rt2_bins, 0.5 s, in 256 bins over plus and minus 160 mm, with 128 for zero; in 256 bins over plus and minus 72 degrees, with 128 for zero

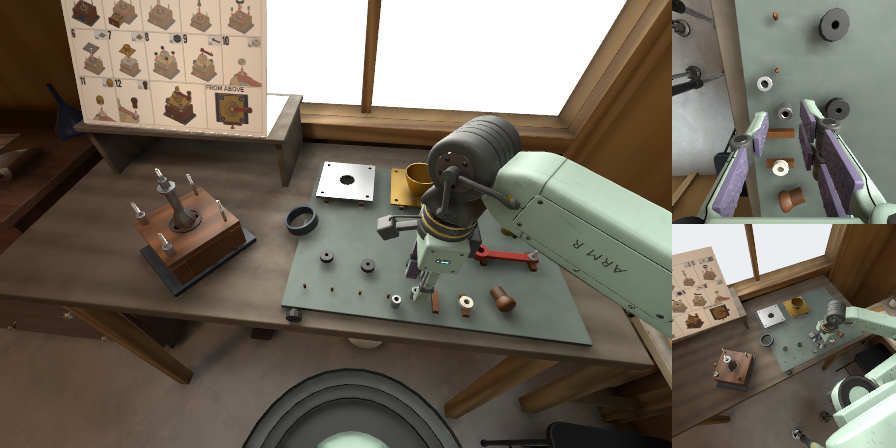R 500 -96 60, 0 0 -100, 100 -3 0, 32. Base. Camera 234 10 486, 66 9 -75, 13 -99 0

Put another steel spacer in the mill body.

0 128 128 117 128 128 128 187 128 128 128
